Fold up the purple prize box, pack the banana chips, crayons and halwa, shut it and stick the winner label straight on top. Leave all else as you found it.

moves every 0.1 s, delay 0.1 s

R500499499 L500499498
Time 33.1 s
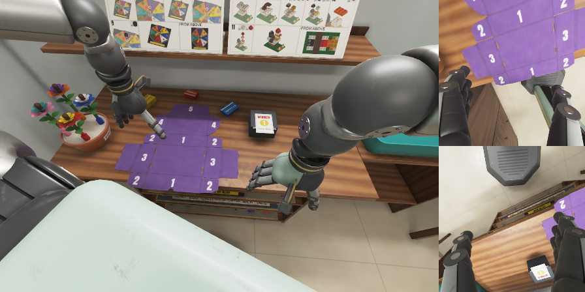C555 R538605290500600499411501545126t500425645i523574647m500574647r477574647e603508267 L438608348501600500589500455126t500576645i523426647m500426647r477426647e384510304

R500497499 L500496498
R501490498e500491500 L500490499e501491501
R501482498e501483500 L501481499e501482502
R500476498e500478500 L501475498e501477501
R500475498e500478499 L500474498e501477500
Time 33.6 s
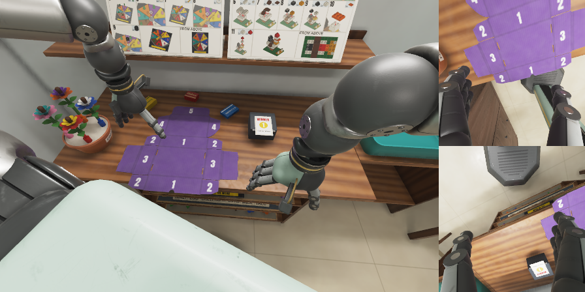C555 R538604290500600499411501545126t500425645i523574647m500574647r477574647e603509267 L438608348501600500589499455126t500576645i523426647m500426647r477426647e384511304

R501476499e500479499 L500476499e501478500
R501479499e500481500 L500479499e501480501
R500483499e500482502 L500482499e501481502
R500488499e499485504 L500487498e501484504
hold
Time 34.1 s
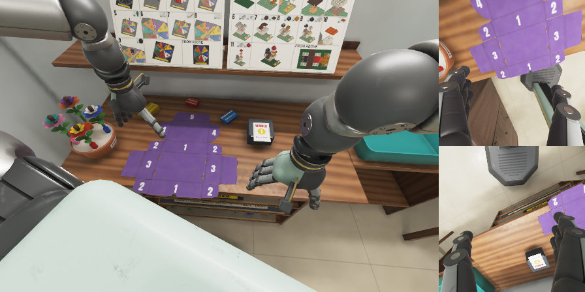C555 R538603290500600499411501545126t500425645i523574647m500574647r477574647e603509267 L438607348501600500589500455126t500576645i523426647m500426647r477426647e384510304

hold
hold
R501498498 L501498499
hold
B499501502
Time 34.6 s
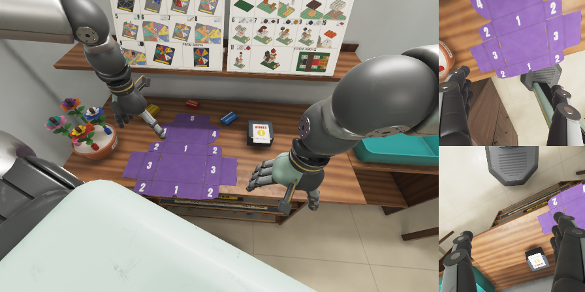C555 R538604290501600499411501545126t500425645i523574647m500574647r477574647e603508267 L438608348501600500589500455126t500576645i523426647m500426647r477426647e384510304

B497509510
B492520522
B486533536
B481543547
B477550556
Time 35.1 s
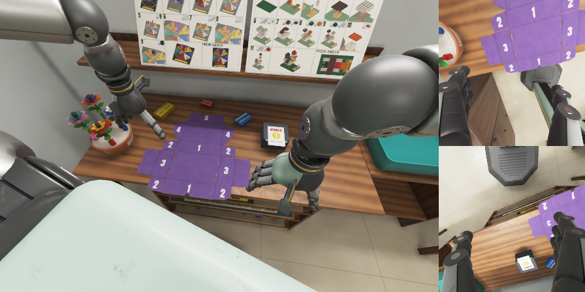C555 R537605290500600499411500545126t500425645i523574647m500574647r477574647e604508265 L437608348500600500589500455126t500576645i523426647m500426647r477426647e385510306

B475553560
B475552559
B476550557
B480543550
B484536542
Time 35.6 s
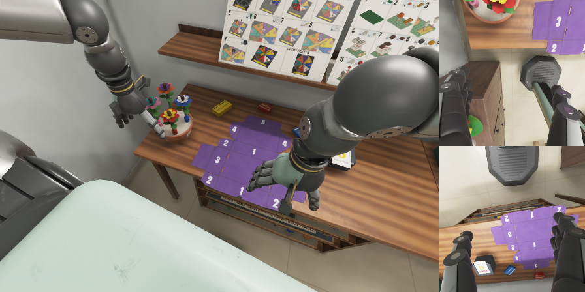C555 R538604290501600499411501545126t500425645i523574647m500574647r477574647e608508264 L439608348501600500589499455126t500576645i523426647m500426647r477426647e389510306

B489526530
B495512514
hold
hold
hold
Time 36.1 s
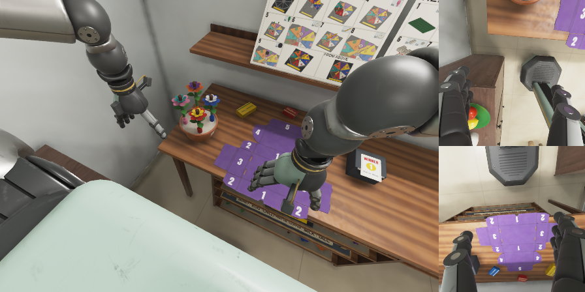C555 R539604290501600499411501545126t500425645i523574647m500574647r477574647e605508266 L439608348501600500589499455126t500576645i523426647m500426647r477426647e385510305

hold
hold
hold
hold
hold
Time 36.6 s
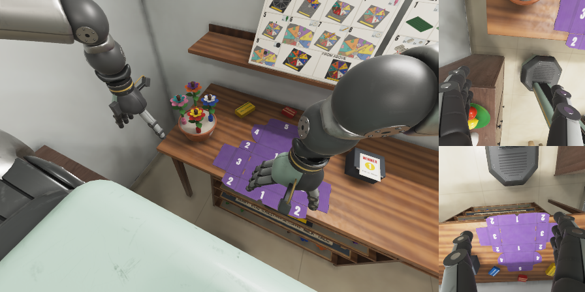C555 R538604290501600499411501545126t500425645i523574647m500574647r477574647e604508267 L438608348501600500589499455126t500576645i523426647m500426647r477426647e384510304

hold
R503502499501500501500 L502501497500498499500
R510517500502498507500t500503500i500496500m500496500r500496500 L505515493502490496500
R520534502504496514500t500507500i500493500m500493500r500493500 L510530488503481492500
R525543501507497517500t500510500i500490500m500490500r500490500 L516535486502476490500
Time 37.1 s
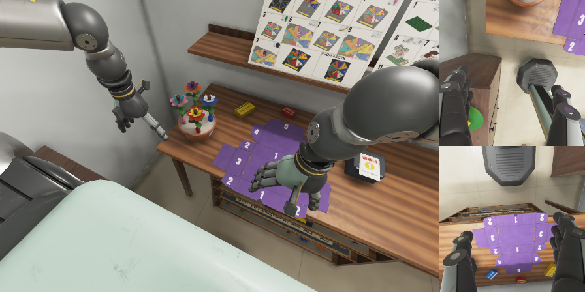C555 R541610291493600501410494543126t500426645i523571647m500571647r477571647e608512266 L440613347505600502593496465126t500576645i523426647m500426647r477426647e382513304

R523545500510499517500t500511500i500490500m500490500r500490500 L519534486501475491500
R518546498512500517500t500509500i500490500m500490500r500490500e543554453 L520533488500475491500
R513546495513501516500t500507500i500489500m500489500r500489500 L520533490500475492500
R509546492515504515500t500506500i500489500m500489500r500489500 L519531492499475493500
R508547488517507514500t500506499i500489499m500489499r500489499 L521530494497475493500
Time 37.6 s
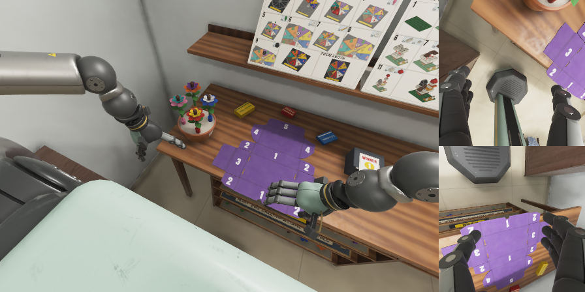C555 R549638290461589523419454537096t500440646i523554647m500554647r477554647e636548235 L451634341520598509596479516126t500576645i523426647m500426647r477426647e374537305

R510546481519509511500t500507499i500489499m500489499r500489499 L523529497496475493500
R512541476520511508500t500508499i500489500m500489500r500489500 L524527499496475495500e506577504
R514536470520514505500t500508499i500489500m500489500r500489500 L525525500496475496500e515575505
R517531468519514503500t500509499i500489500m500489500r500489500 L527521503496476497500e521559510
R517534469516513501500t500510500i500495500m500495500r500495500 L529522505494475498500e527548516
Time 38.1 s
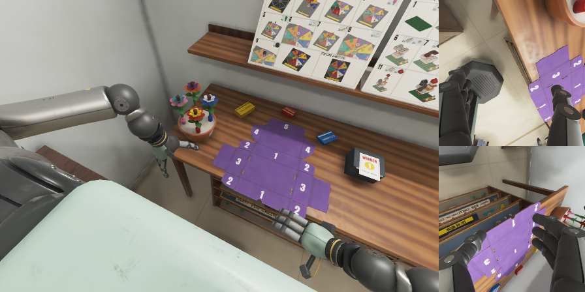C555 R556659278459569559434432533070t500450645i523538646m500538646r477538646e638568197 L465648341525596511576473560126t500576645i523426647m500426647r477426647e379572309

R515536475513511499500t500511500i500495500m500495500r500495500 L531520508494475499500e532538521
R508524486508507499500t500510500 L532518508493475500500e534530523
Rt500502500i500499500m500499500r500499500 L533516509493474500500e537523525
R499499500t500506500i500495500m500495500r500495500 L532513509494474501500e537517525
R498499499501500500500t500501500i500499500m500499500r500499500 L533512508494474501500e540512526
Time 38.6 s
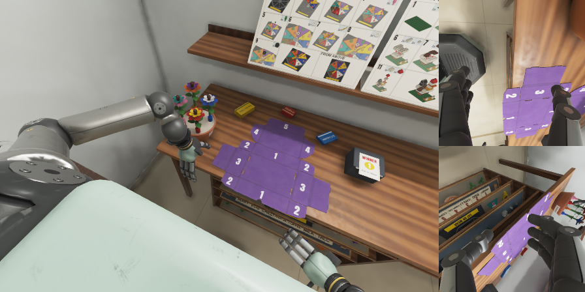C555 R560669271467562571436430532056t500460645i523534646m500534646r477534646e635575193 L481658346522597510542482589126t500576645i523426647m500426647r477426647e393586318

R499499499t500505500 L534510509495474501500e542507526
Rt500505500i500499500m500499500r500499500 L534509509495474502500e543501526
Rt500512498i500495499m500495499r500495499 L535507509494474502500e545496525
Rt500502500i500501500m500501500r500501500 L535504509495474502500e546493524
L536502508495474503500e547490522
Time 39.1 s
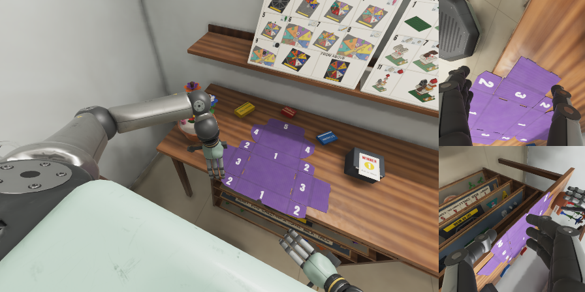C555 R560669271467561572436429531045t500468644i523530646m500530646r477530646e635576193 L500663351514599507495493600126t500576645i523426647m500426647r477426647e416589332

L536501506495474503500e548489519
L536499505496474502500e547488515
L536498503497474502500e547487512
L537495503497474502500e548486509
L537495502497474502500e548485506
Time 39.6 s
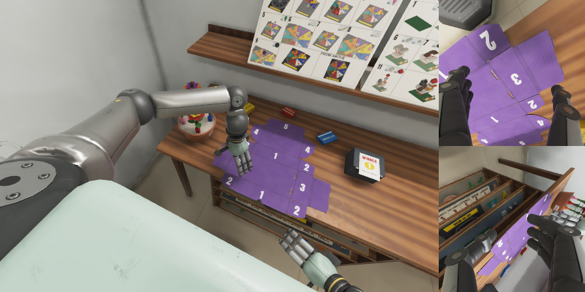C555 R560669271467561572437429531049t500466645i523533646m500533646r477533646e635576193 L520663354506600504449500586126t500576645i523426647m500426647r477426647e442583342

L537495500497475502500e548486502
L537496499498474502500e549485499
L536503498498474502500e549487495
L533510498498477502500e546490491
L520508498499486501500e530495493
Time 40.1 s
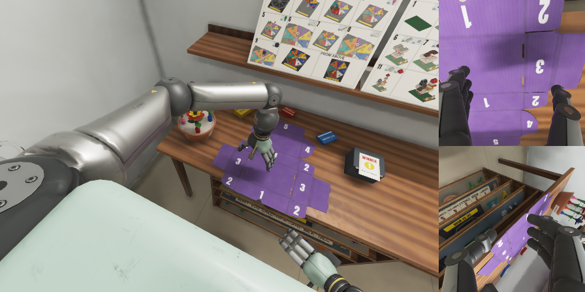C555 R560669271467561572437429531049t500466645i523533646m500533646r477533646e634576193 L540664354500600500414500552126t500576645i523426647m500426647r477426647e468575342

L506502499
hold
hold
hold
hold
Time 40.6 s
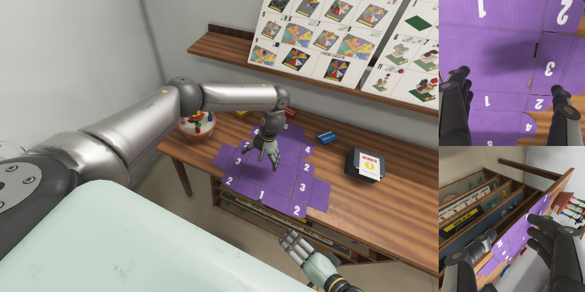C555 R560668271467561572436429531050t500466645i523533646m500533646r477533646e635576193 L544665353500600500411500545126t500576645i523426647m500426647r477426647e476573340

hold
R498499499 L498499500
hold
hold
hold
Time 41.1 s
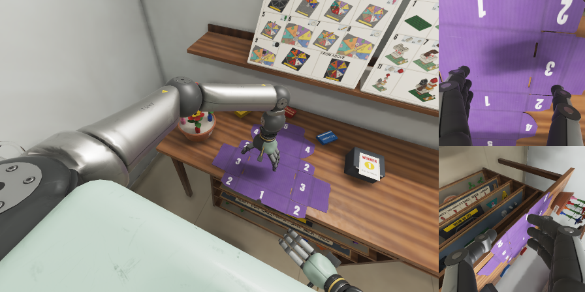C555 R559668271467561572437429531050t500466645i523533646m500533646r477533646e634576193 L544665354500600500411500545126t500576645i523426647m500426647r477426647e475573340

L499514498500499500500e505500498
L499528497e508505495
L499528498
L500522498
L499517499
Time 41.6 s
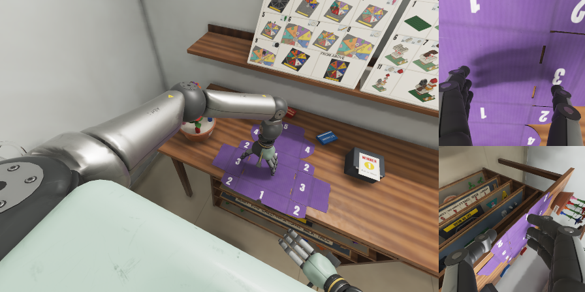C555 R559669271467561572437429531050t500466645i523533646m500533646r477533646e634576193 L544676353500600500410500544126t500576645i523426647m500426647r477426647e478577338

L498515499
L499508500
hold
hold
hold
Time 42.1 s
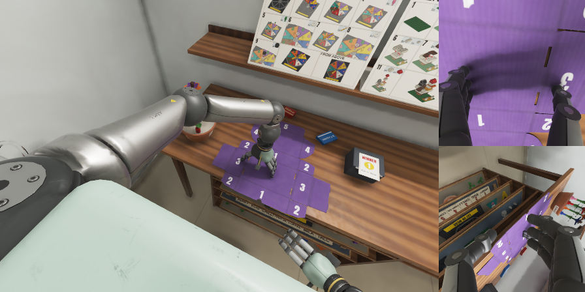C555 R560669271467561572437429531050t500466645i523533646m500533646r477533646e635576194 L544679354501600500410501544126t500576645i523426646m500426646r477426646e479579338

L501505485
L503505471
L504505462t500498501
L503505460
L503505460t500496502r500501501
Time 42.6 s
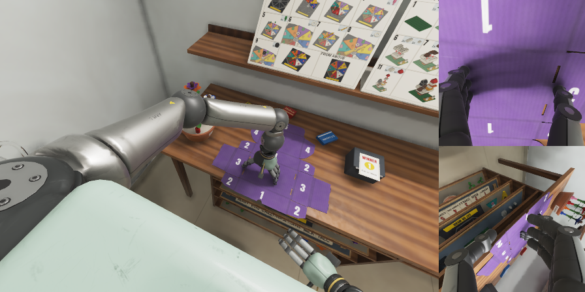C555 R559669271467561572437429531050t500466645i523533646m500533646r477533646e635576193 L546679340501600500410501543126t500579644i523425646m500425646r477425646e478581337

L503505465i500501501m500501501e510502495
Lt500494503e511497497
L498506494i500502501m500502501
L497506500t500493503r500503501
Li500503501m500503501
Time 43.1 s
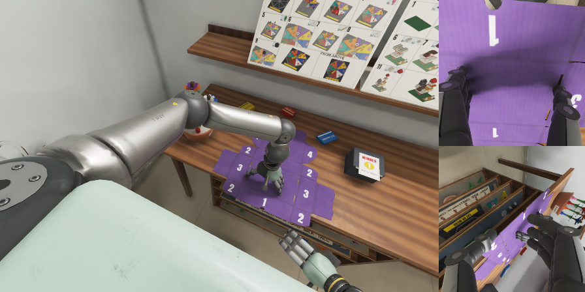C555 R559669271467561572437429531050t500466645i523533646m500533646r477533646e635576193 L548679333501600500410501544126t500578644i523424646m500425646r477424646e479580337

hold
L497506500500500501500t500493503i500504501r500504501
L497506498t500492503m500504501
L496506491e503501498
L494506484500501501500t500491503i500504502r500504502
L493506479500502501500i500504502m500504502r500504502
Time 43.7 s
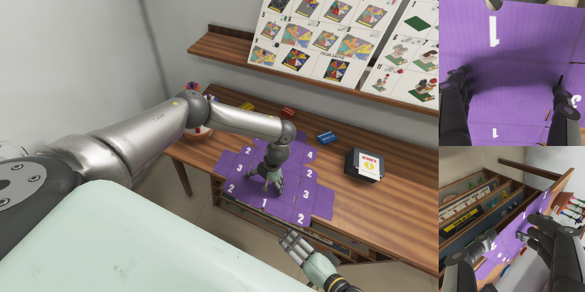C555 R559669271467561572437429531050t500466645i523533646m500533646r477533646e634576193 L547680330501600500410501544126t500577644i523425646m500425646r477425646e479580337

L493506477500502501500i500504502r500504502
L493506476t500492503i500505502m500504502
L493506479499502501500r500505502
L495507488
L497507498
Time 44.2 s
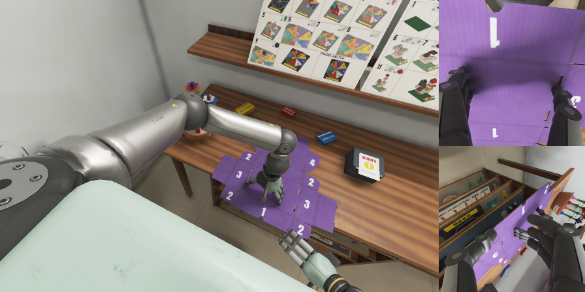C555 R559669271467561572437429531050t500466645i523533646m500533646r477533646e635576193 L546680322501600500411501546126t500576644i523426646m500426646r477425647e478582337

Lm500504501
hold
Li500505502m500505502
Lt500491504
L497505500
L497498500e505492502
L497491503r500505502e505483505
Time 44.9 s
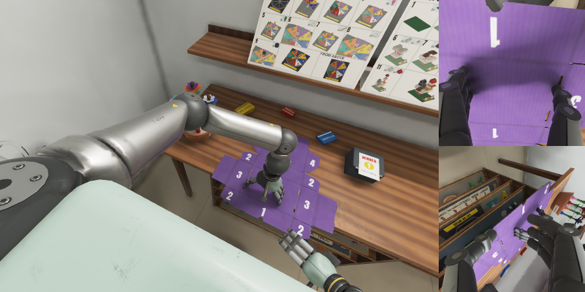C555 R559669271467561572437429531050t500466645i523533646m500533646r477533646e635576194 L546679322501600500411501546126t500575645i523426647m500426647r477426647e479580337

L496490514m500503501r500504501e500484506
L495493525t500502499i500498499m500498499r500499499
L494499529t500506498i500496499m500497499r500497499
L495504526500499500500t500507497
L496510516i500498499m500498499r500497499
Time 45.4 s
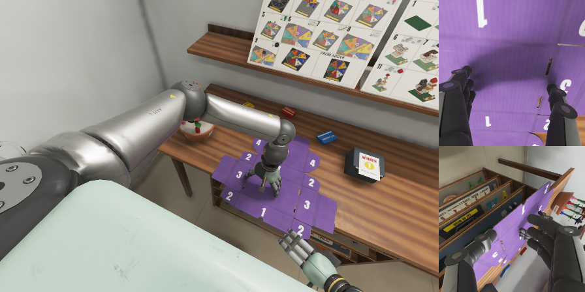C555 R559668271467561572437429531050t500466645i523533646m500533646r477533646e634576193 L544676331500600500411500546125t500571647i523428648m500428648r477429647e477575339

L498514505
L499510500
Lm500499500
hold
hold
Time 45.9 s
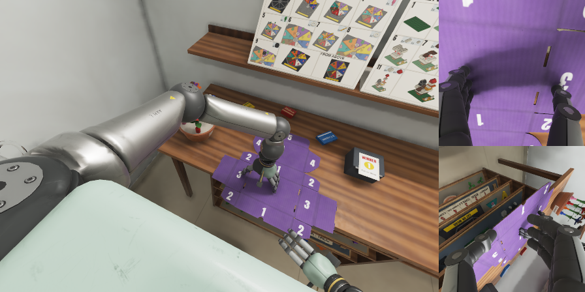C555 R560669271467561572437429531050t500466645i523533646m500533646r477533646e635576194 L544679336501600500411501545126t500576645i523426647m500427647r477426647e478576340

R492514510e496517511 Lm500499500
R486528519500501500500e490534518 Lr500499500
R487529524500502500500e488534520
R492521526 Lm500498499
R500505526499500500500
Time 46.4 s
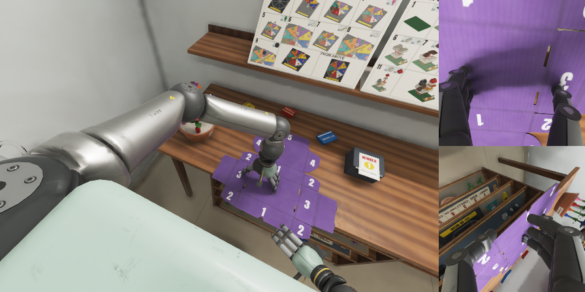C555 R556678278468561572437429532050t500466645i523533646m500533646r477533646e632587200 L544679336501600499411501545126t500576645i523426647m500426647r477426647e477576340

R507490523498499501500
R508476516496497502500
R506467514496494502500 Lt500499501
R507466519496493502500
R510470525495493503500t500503500 L496507497500502501500t500498501m500501500
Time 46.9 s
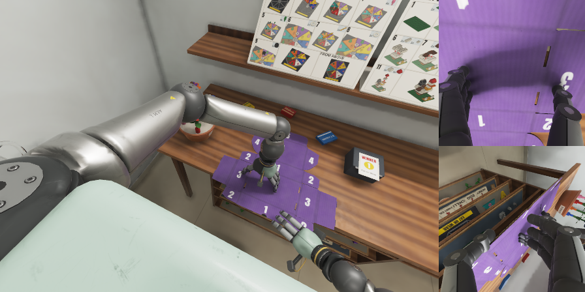C555 R558673288463564568437429533052t500463645i523533646m500533646r477533646e634581203 L544680336501600500410501544126t500577644i523425646m500425646r477425646e477576339

R513478530494493503500t500504500 Lm500501501
R515487533494493503500e506483524 Lt500497501r500501500
R516495534494492502500t500504500 Li500501501m500502501
R514501529495492502500t500501500i500503500m500503500r500503500
R504497510496494503500 Li500502501m500503501r500502501
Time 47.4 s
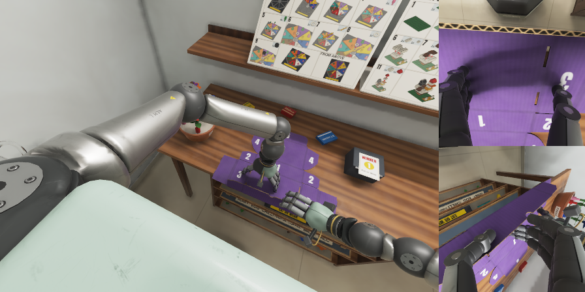C555 R565664303451569554437429533051t500465645i523533646m500533646r477533646e637571215 L544679336501600500410501544126t500577644i523424646m500424646r477425646e477576339

R495493487497494504500i500502500m500502500r500502500
R489496469496494503500t500496500i500504500m500504500r500504500 Li500503501m500504501r500503501
R489502463496494502500t500495500i500503500m500503500r500503500 Lt500496502
R492503475497496502500t500494500 Lr500503501
Rt500497500 Li500503501m500504502
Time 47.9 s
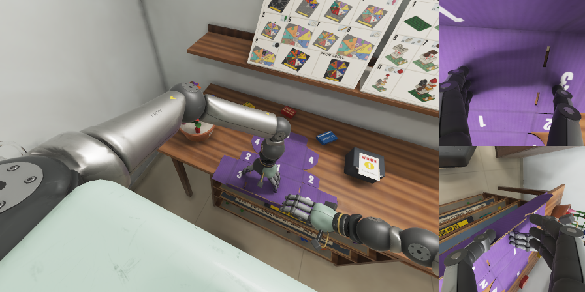C555 R563663294442569544438428532056t500463645i523537646m500537646r477537646e638569210 L544679336501600500410501544126t500577644i523425646m500425646r477425646e477576339

Lt500495502
hold
Li500504502r500503502
Lt500495502m500505502
R509504497499497501500t500498500i500502500m500502500r500502500
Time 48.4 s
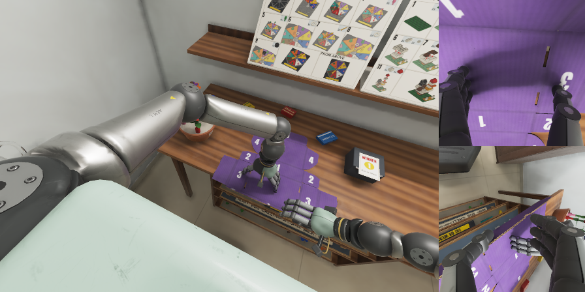C555 R562664292441569542439428532059t500461645i523538646m500538646r477538646e638570209 L544679336501600500410501544126t500577644i523425646m500425646r477425646e477576339

R527512491497494503500 Lt500494503r500504502
R536512495496493504500t500497500e501495504
R533505505497494503500e501494512 Li500505502
R521496519498496501500t500499500 Lm500505502r500504501
R507490529498498498500 Lm500505502
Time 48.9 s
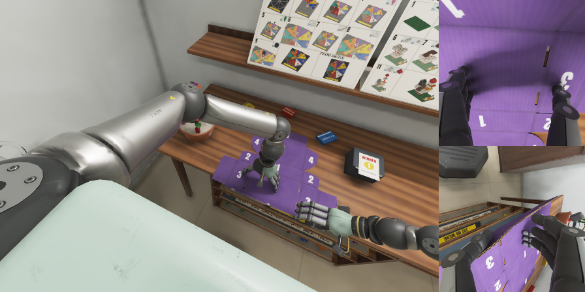C555 R577667293434567533439426530063t500458645i523539646m500539646r477539646e638567213 L544679336501600500410501545126t500577645i523426647m500426646r477426647e477576339

R492487532498500497500 Lt500493502
R479488529499500497500 Lm500505502
R469494519499500497500
R463500511499500497500 Lt500493503
R463506500499500497500t500502500e494508520 Lm500506502
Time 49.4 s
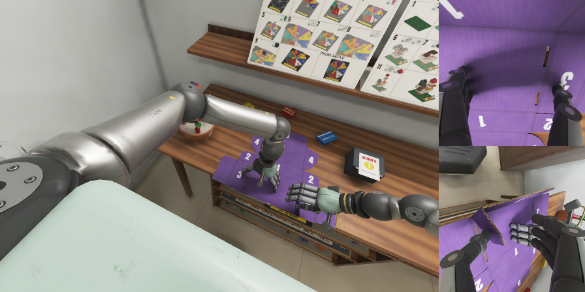C555 R568663305437571531436430531065t500457645i523539646m500539646r477539646e637568223 L544679336501600500410501545126t500577644i523425647m500425646r477425646e477576339

R467511492499500497500
R482504491t500504500i500498500m500498500r500498500 Lt500492503
R502488496 Li500505501r500505501
R520476503500501499500t500509499i500495500m500495500r500495500 Lr500505502
R529475507501501499500t500516497i500491499m500491499r500491499 Lm500506503
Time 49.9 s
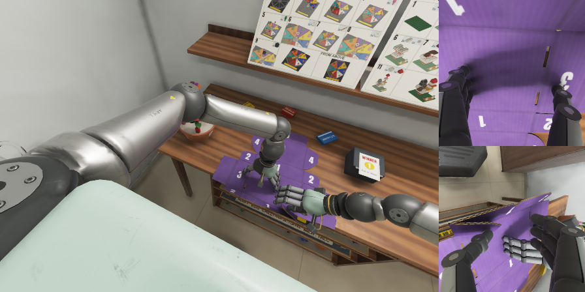C555 R560662303440574530433433532060t500460645i523538646m500538646r477538646e636569227 L544679336501600500411501545126t500576644i523426646m500426646r477426646e477576339

R533479509501502499500t500516497i500491499m500491499r500491499 Lt500492504i500505502
R537483512502502499500t500498500i500500501m500500501r500500501 Lt500491504i500505502
R539490517503502499500t500493502i500503501m500503501r500503501 L496503498
R536499522503502500500e500496506 L496496499500500501500m500506502
R533505526503503500500t500496501i500501500m500501500r500501500 L495491495500499501500
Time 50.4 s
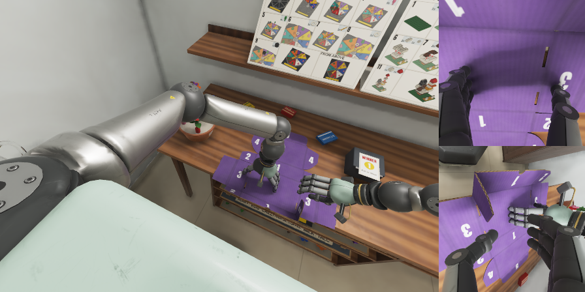C555 R580654310442574535434432532049t500467644i523534647m500534647r477534647e638562221 L544679336501600500411501545126t500574646i523428647m500427647r477427647e477576339

R532508528503503500500 L493489488i500500501r500501500
R532509528502502500500 L490491480t500503499i500497499m500497499r500497499
R531509527503502500500 L487496475t500506497i500496499m500495498
R531510528503502500500t500501500i500499500m500499500r500499500 L486500475t500507497r500497499
R532511528503502500500 L488503476
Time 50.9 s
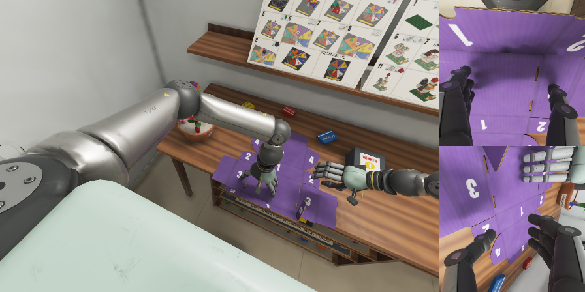C555 R599658325443571541436430531052t500464645i523534647m500534647r477534647e636564229 L539675327500600500410500544126t500572647i523427647m500428648r477427647e473575340

R529511529503503500500 L491508484
R524513528502503499500 L495512493
R519516529502502499500 L497511497502500499500
R515517529502502499500 L498505498507500497500e499501499
R513519528502503499500 L498504497510500495500e500500499
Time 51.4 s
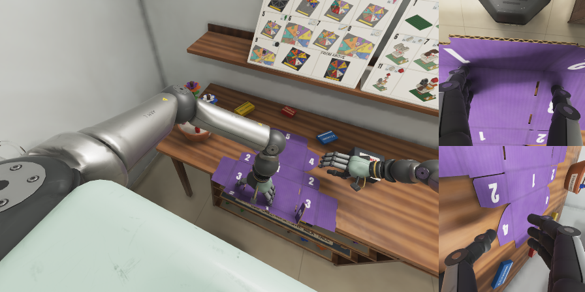C555 R613666341444569546437429531051t500465645i523533647m500533647r477533647e630571243 L536679321502600503410501544126t500576645i523425647m500426647r477426647e471579340

R514518528502503498500 L498504497511500495500i500501500
R510514521 L498504497509500497500
R504506510 L498504498505500499500t500499500
L499503499i500501500
hold
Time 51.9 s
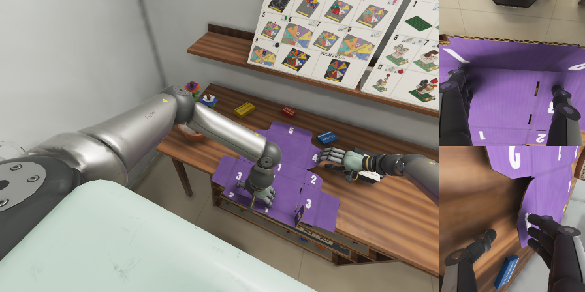C555 R618674352447569549437429531050t500465645i523533647m500533647r477533647e617581259 L536680320509598516410501544126t500576645i523425646m500426647r477426647e470579339

hold
Li500502501
Lt500498501
hold
R498498499
hold
